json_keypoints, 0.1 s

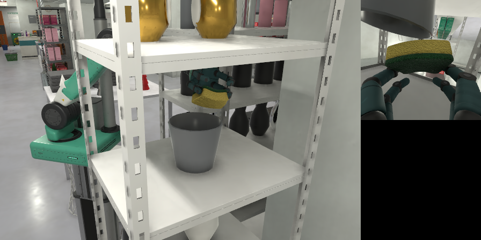R 245 668 214, 89 45 -10, -47 86 -22, 70, tips 18 -45 147, 18 41 147, -18 33 146, -18 -33 146. Camera 999 774 396, -90 -25 -35, -26 96 0
{"arm": {"points": [138.7, 613.2, 226.1, 265.8, 629.2, 223.8, 224.0, 706.2, 204.1], "thumb": [18.3, -45.0, 146.9], "index": [18.4, 40.7, 147.1], "middle": [-18.4, 33.4, 146.5], "ring": [-18.4, -33.4, 146.5]}}

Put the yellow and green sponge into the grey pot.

{"arm": {"points": [168.2, 601.4, 223.8, 293.6, 609.9, 221.6, 266.4, 678.4, 209.1], "thumb": [18.3, -41.6, 146.9], "index": [18.4, 33.7, 146.0], "middle": [-18.4, 33.6, 146.5], "ring": [-18.4, -33.7, 146.5]}}
